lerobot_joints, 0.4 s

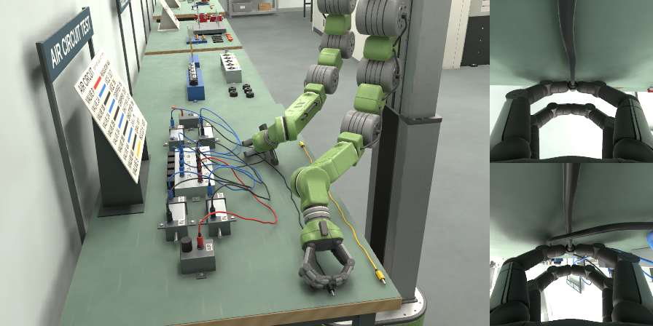R joints -53 -10 55 38 6 -141 80, 410 -57 17, 32 -76 -57, 92 38 0, 12, tips 18 -15 130, 18 13 130, -18 5 133, -18 -7 133. L joints 48 -6 32 64 -26 -61 -17, 351 696 17, 1 82 -57, -100 2 0, 8, tips 19 13 129, 18 -11 130, -18 -5 128, -18 5 128. Torso joints 760. Base. Camera 611 1466 709, -10 -89 -44, -99 13 -4
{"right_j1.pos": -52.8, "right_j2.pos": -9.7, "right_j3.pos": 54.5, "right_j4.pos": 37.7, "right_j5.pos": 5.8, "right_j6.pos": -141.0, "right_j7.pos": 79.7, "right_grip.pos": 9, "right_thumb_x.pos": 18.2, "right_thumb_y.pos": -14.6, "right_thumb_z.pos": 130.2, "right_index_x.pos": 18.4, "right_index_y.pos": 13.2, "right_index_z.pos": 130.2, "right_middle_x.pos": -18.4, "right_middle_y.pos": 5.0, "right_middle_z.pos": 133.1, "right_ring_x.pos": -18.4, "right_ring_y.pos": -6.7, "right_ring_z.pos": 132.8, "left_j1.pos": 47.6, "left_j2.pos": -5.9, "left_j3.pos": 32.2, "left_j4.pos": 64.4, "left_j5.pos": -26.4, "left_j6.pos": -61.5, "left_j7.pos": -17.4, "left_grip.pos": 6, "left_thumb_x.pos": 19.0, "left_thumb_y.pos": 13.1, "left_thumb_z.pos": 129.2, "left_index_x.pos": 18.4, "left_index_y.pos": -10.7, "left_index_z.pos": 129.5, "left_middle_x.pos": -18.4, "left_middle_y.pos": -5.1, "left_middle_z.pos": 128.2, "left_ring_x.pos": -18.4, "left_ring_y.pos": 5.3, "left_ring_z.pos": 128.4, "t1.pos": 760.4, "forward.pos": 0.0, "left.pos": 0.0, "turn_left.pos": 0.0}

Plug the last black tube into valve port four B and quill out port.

{"right_j1.pos": -53.0, "right_j2.pos": -10.7, "right_j3.pos": 56.3, "right_j4.pos": 38.0, "right_j5.pos": 7.1, "right_j6.pos": -142.9, "right_j7.pos": 80.3, "right_grip.pos": 0, "right_thumb_x.pos": 18.1, "right_thumb_y.pos": 5.1, "right_thumb_z.pos": 118.1, "right_index_x.pos": 18.4, "right_index_y.pos": -12.8, "right_index_z.pos": 111.9, "right_middle_x.pos": -18.4, "right_middle_y.pos": -23.4, "right_middle_z.pos": 107.1, "right_ring_x.pos": -18.4, "right_ring_y.pos": 21.1, "right_ring_z.pos": 108.2, "left_j1.pos": 47.5, "left_j2.pos": -6.9, "left_j3.pos": 33.5, "left_j4.pos": 65.6, "left_j5.pos": -25.2, "left_j6.pos": -62.9, "left_j7.pos": -18.2, "left_grip.pos": 0, "left_thumb_x.pos": 18.5, "left_thumb_y.pos": -4.4, "left_thumb_z.pos": 118.8, "left_index_x.pos": 18.4, "left_index_y.pos": 15.7, "left_index_z.pos": 110.2, "left_middle_x.pos": -18.4, "left_middle_y.pos": 17.9, "left_middle_z.pos": 110.2, "left_ring_x.pos": -18.4, "left_ring_y.pos": -18.8, "left_ring_z.pos": 110.0, "t1.pos": 760.3, "forward.pos": -0.1, "left.pos": 0.1, "turn_left.pos": 0.0}
